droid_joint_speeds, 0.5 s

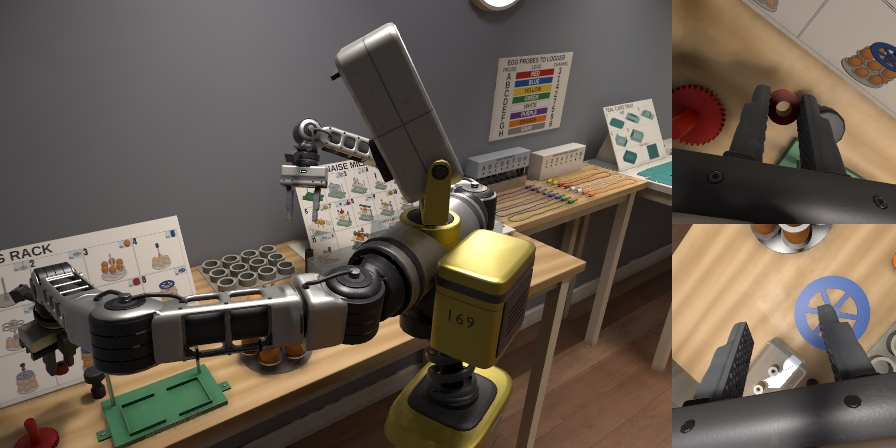R joints 88 40 -68 87 -65 101 -66, 441 -135 1123, -24 40 -88, 86 50 0, 51. L joints 97 58 -107 71 -87 63 14, 570 426 981, 31 1 -95, 1 -100 0, 22. Torso joints 456. Base. Camera -304 738 1617, 54 -73 -41, -80 -59 0

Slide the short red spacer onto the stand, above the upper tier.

[0.00, 0.00, 0.00, 0.00, 0.00, 0.00, 0.00, 0.54, 0.29, 0.06, -0.05, 0.88, -0.23, 0.22, 0.85, 1.00, 0.001, 0.000, 0.000, 0.000]
